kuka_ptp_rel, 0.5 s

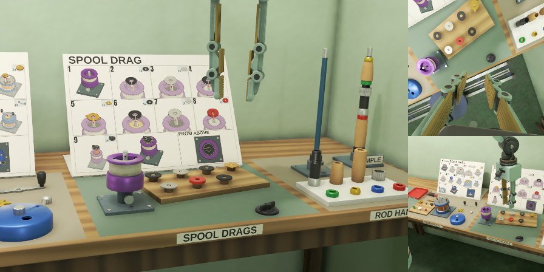R joints 56 39 105 -2 36 -20, 448 -625 1028, -2 0 -100, -57 -82 1, 47. Torso joints 221. Camera -459 -206 1170, 90 -36 -23, -36 -93 4

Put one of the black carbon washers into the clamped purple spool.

PTP_REL {A1 -3.91, A2 2.58, A3 -4.52, A4 0.35, A5 1.87, A6 8.36}
